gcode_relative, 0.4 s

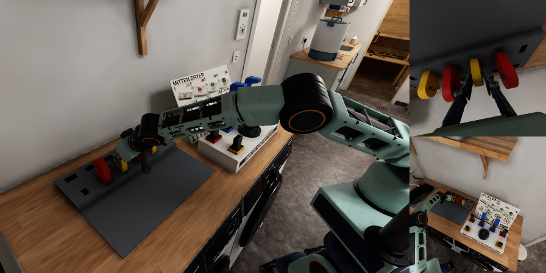R 431 716 88, 54 39 -75, -59 81 -1, 30. Base. Camera -175 634 604, 76 -29 -58, -29 -95 9

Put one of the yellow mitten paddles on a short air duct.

G91 G1 X1.5 Y0.5 Z-2.5 A0.0 B0.0 C0.0 S0.2
